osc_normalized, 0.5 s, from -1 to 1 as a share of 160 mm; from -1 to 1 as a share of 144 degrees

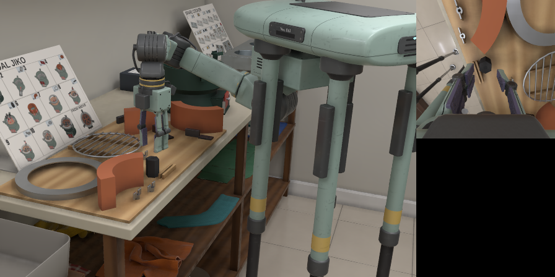R 232 406 106, 0 0 -100, 93 36 0, 47. Base. Camera -934 1023 606, 78 -53 -35, -55 -83 3

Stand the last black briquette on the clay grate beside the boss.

[-0.003, 0.000, -0.224, 0.000, 0.000, 0.000, 0.08, 0.000, 0.000, 0.000]
